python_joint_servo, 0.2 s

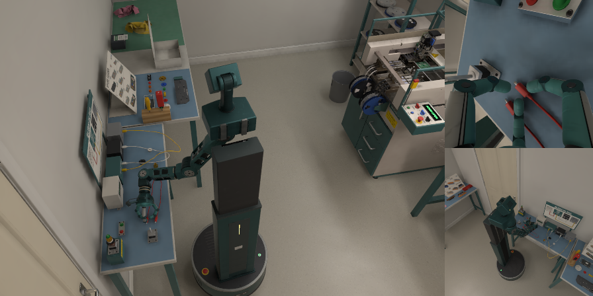R joints -72 26 54 74 -90 79, 34 458 875, -54 15 -83, 80 -21 -56, 30, tips 0 -24 136, 20 12 137, -20 12 137. Torso joints 765. Base. Camera -1047 336 2606, 63 -18 -75, -30 -96 -1
arm.servo_j([-1.249, 0.452, 0.934, 1.290, -1.578, 1.374])
arm.gripper.move(0.030)
arm.move_thumb(0.000, -0.024, 0.136)
arm.move_index(0.020, 0.012, 0.137)
arm.move_middle(-0.020, 0.012, 0.137)
torso.move(0.765)
base.move(0.000, 0.000, 0.000)

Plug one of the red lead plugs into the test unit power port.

arm.servo_j([-1.249, 0.457, 0.895, 1.291, -1.561, 1.345])
arm.move_thumb(0.000, -0.023, 0.136)
arm.move_middle(-0.021, 0.012, 0.137)
